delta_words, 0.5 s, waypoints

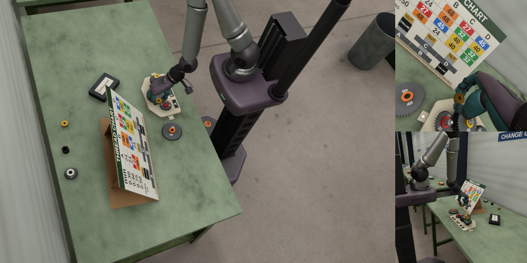R 44 1222 790, 0 100 -1, -94 0 -35, 21, tips 15 26 124, 24 61 126, 6 63 125, -10 42 56, -22 42 51. Base. Camera 1335, 16 87 46, 98 -18 0

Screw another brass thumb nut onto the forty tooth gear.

R left 10 down 15 away 88 ccw 1 close 14t502519494i498490496m500492496r500501500l500500500 B500500500
